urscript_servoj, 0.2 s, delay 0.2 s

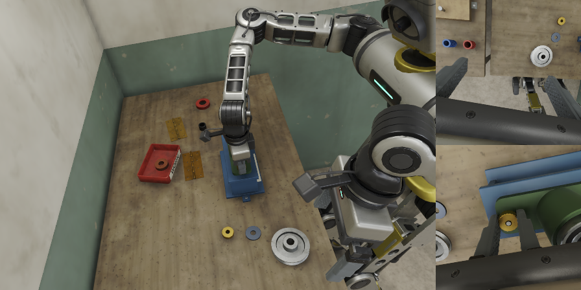R joints 100 27 -112 98 -83 73 71, 440 -100 889, -1 -2 -100, -6 -100 2, 24. L joints -12 119 40 109 -60 88 -160, 387 310 1167, 27 -7 -96, -26 -96 0, 110. Torso joints 391. Base. Camera 542 541 1648, -5 -70 -71, -97 21 -14
servoj([1.7509, 0.4736, -1.9591, 1.7080, -1.4442, 1.2758, 1.2447]) # right
rq_move(199) # right
servoj([-0.2102, 2.0775, 0.6977, 1.8971, -1.0405, 1.5280, -2.7873]) # left
rq_move(0) # left
set_torso([0.391])
set_base([0.000, 0.000, 0.0000])

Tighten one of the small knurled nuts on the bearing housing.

servoj([1.7763, 0.4629, -1.9918, 1.7173, -1.4355, 1.2541, 2.1642]) # right
rq_move(255) # right
set_base([0.000, 0.000, 0.0004])
